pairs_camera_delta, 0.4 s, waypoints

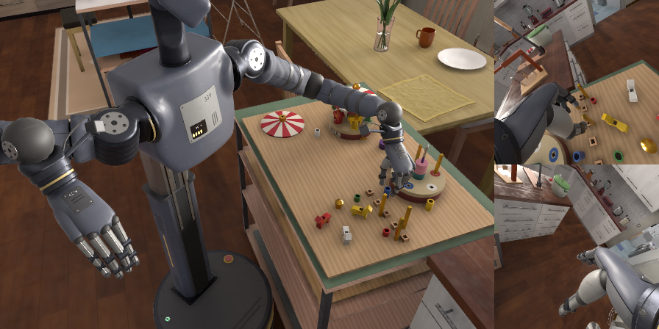R -241 142 720, 5 74 67, 76 40 -51, 96, tips 15 -12 123, 21 106 124, 4 106 125, -13 107 122, -28 104 102. L 427 69 1237, -11 78 61, -42 -59 69, 21, tips 15 -22 125, 15 -73 126, 6 -43 74, -10 -40 66, -21 -39 59. Base. Camera 1903, -5 -74 -67

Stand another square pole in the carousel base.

R: position x=+0 y=+0 z=+0 | L: position x=-1 y=+6 z=+4 rotation rx=+0.2 ry=+2.2 rz=+2.0 grip=+1 thumb thumb_x=+0 thumb_y=+0 thumb_z=+0 index index_x=+0 index_y=+0 index_z=+0 middle middle_x=+0 middle_y=+0 middle_z=+0 ring ring_x=+0 ring_y=+0 ring_z=+0 little little_x=+0 little_y=+0 little_z=+0 | base forward=+0 left=+0 turn_left=+0.0
